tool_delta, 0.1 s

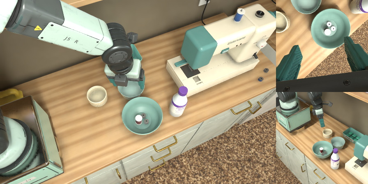R -30 595 371, 11 98 15, 98 -9 -17, 79. Camera 892, 0 87 49, 100 0 0

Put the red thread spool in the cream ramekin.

R492500526492507518495
